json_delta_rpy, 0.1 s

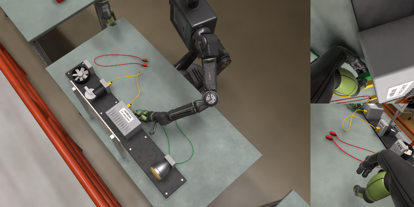R 421 -333 162, -28 15 -95, 45 90 1, 25, tips 15 27 124, 24 66 125, 6 67 125, -10 40 66, -21 39 60. L 549 312 56, 63 -77 -3, 7 1 100, 8, tips 10 -37 123, 22 -59 125, 7 -60 124, -10 -43 56, -22 -42 51. Base. Camera 669 1031 1787, -14 -38 -91, -91 41 -3

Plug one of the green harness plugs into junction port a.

{"right": {"position": {"x": 1.5, "y": 0.0, "z": -0.6}}, "left": {"position": {"x": 1.1, "y": 0.0, "z": -0.7}, "grip": 0.00}}
